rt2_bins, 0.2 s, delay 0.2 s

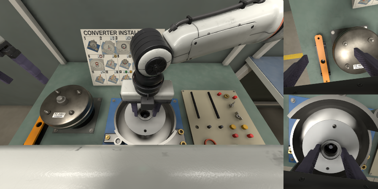R 297 -14 142, 0 0 -100, -1 -100 0, 58. L 399 436 213, 0 0 -100, -1 -100 0, 128. Base. Head 0 57. Camera 140 0 514, 54 0 -84, 0 -100 0

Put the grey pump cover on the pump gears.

0 127 127 114 128 128 128 158 128 128 128 128 128 128 0 128 128 128 128 128
